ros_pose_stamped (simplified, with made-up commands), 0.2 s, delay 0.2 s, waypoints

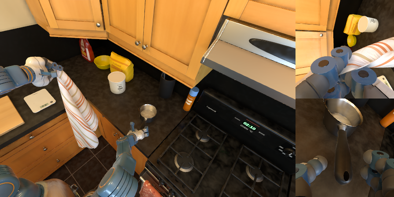R 663 17 1015, 81 20 -56, 47 -79 40, 54, tips 0 -39 116, 16 38 117, -15 38 117. L 416 308 1483, 78 45 -42, -28 -36 -89, 0, tips 0 -3 112, 24 1 114, -24 3 113. Camera 296 -293 1870, 53 41 -74, 67 -74 8
right_pose: {position: {x: 0.6627, y: 0.0172, z: 1.0155}, orientation: {x: 0.823, y: 0.317, z: 0.467, w: 0.061}}
right_gripper: {position: 0.0545}
right_thumb: {thumb_x: 0.0000, thumb_y: -0.0393, thumb_z: 0.1161}
right_index: {index_x: 0.0156, index_y: 0.0377, index_z: 0.1175}
right_middle: {middle_x: -0.0153, middle_y: 0.0379, middle_z: 0.1175}
left_pose: {position: {x: 0.4159, y: 0.3077, z: 1.4826}, orientation: {x: -0.765, y: 0.357, z: -0.307, w: 0.440}}
left_gripper: {position: 0.0000}
left_thumb: {thumb_x: 0.0000, thumb_y: -0.0026, thumb_z: 0.1116}
left_index: {index_x: 0.0236, index_y: 0.0012, index_z: 0.1143}
left_middle: {middle_x: -0.0240, middle_y: 0.0030, middle_z: 0.1131}

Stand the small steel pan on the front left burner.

right_pose: {position: {x: 0.7000, y: 0.0351, z: 1.0106}, orientation: {x: 0.877, y: 0.256, z: 0.405, w: -0.034}}
right_gripper: {position: 0.0549}
right_thumb: {thumb_x: 0.0000, thumb_y: -0.0395, thumb_z: 0.1154}
right_index: {index_x: 0.0156, index_y: 0.0379, index_z: 0.1174}
right_middle: {middle_x: -0.0154, middle_y: 0.0381, middle_z: 0.1176}
left_pose: {position: {x: 0.4158, y: 0.3073, z: 1.4830}, orientation: {x: -0.765, y: 0.357, z: -0.307, w: 0.440}}
left_thumb: {thumb_x: 0.0000, thumb_y: -0.0139, thumb_z: 0.1019}
left_index: {index_x: 0.0155, index_y: 0.0113, index_z: 0.1078}
left_middle: {middle_x: -0.0155, middle_y: 0.0110, middle_z: 0.1079}
